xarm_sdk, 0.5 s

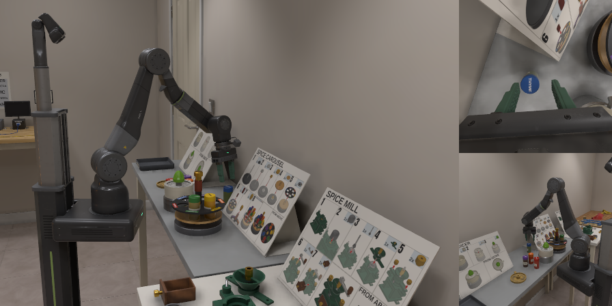R 521 116 127, 14 -14 -98, -68 -74 1, 56. Camera 474 -1651 641, 3 97 -22, 100 -3 2
arm.set_servo_cartesian([521.0, 116.5, 127.1, 179.5, -11.5, -42.5])
arm.set_gripper_position(430)

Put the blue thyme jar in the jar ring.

arm.set_servo_cartesian([523.9, 131.2, 116.0, 180.0, -11.8, -42.5])
